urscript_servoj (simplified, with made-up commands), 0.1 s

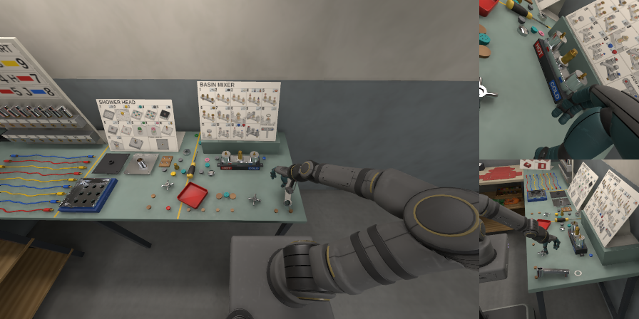R joints 93 31 80 138 -8 12 -46, 404 -15 915, 1 -1 -100, 84 54 0, 42, tips 13 12 104, 20 66 105, 5 66 105. Torso joints 559. Base. Head 0 50. Camera 16 158 1527, 64 0 -77, 0 -100 0
servoj([1.6284, 0.5419, 1.4013, 2.4049, -0.1474, 0.2076, -0.8097])
rq_move(123)
set_thumb([0.013, 0.012, 0.104])
set_index([0.020, 0.066, 0.105])
set_middle([0.005, 0.066, 0.105])
set_torso([0.559])
set_base([0.000, 0.000, 0.0000])
set_head([-0.0011, 0.8729])

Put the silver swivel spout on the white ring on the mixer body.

servoj([1.6599, 0.7215, 1.3608, 2.3284, -0.2730, 0.3927, -1.0066])
